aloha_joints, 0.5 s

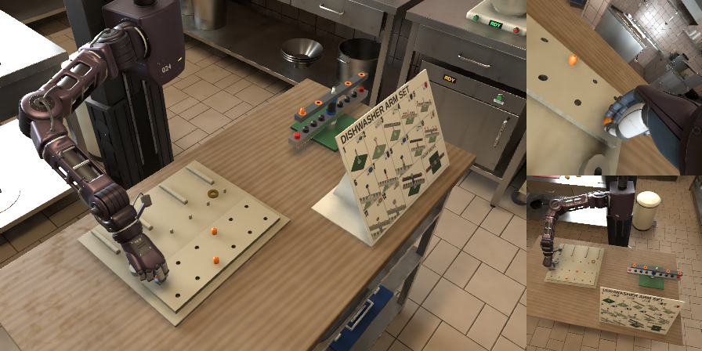R joints 100 82 -123 76 90 -29 10, 482 -539 35, 4 -1 -100, 97 -22 4, 6, tips 12 30 104, 20 49 106, 6 48 105, -8 34 49, -18 33 44. Torso joints 674. Base. Camera 987 -953 913, -36 64 -68, 86 51 1
[1.749, 1.432, -2.141, 1.330, 1.569, -0.511, 0.182, 0.07, 0.012, 0.030, 0.104, 0.020, 0.049, 0.106, 0.006, 0.048, 0.105, -0.008, 0.034, 0.049, -0.018, 0.033, 0.044, 0.674, 0.000, 0.000, 0.000]

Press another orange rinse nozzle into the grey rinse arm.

[1.829, 1.475, -2.087, 1.448, 1.428, -0.645, 0.304, 0.00, 0.014, 0.045, 0.099, 0.018, 0.040, 0.102, 0.005, 0.042, 0.102, -0.009, 0.035, 0.047, -0.018, 0.035, 0.043, 0.674, 0.000, 0.000, 0.000]
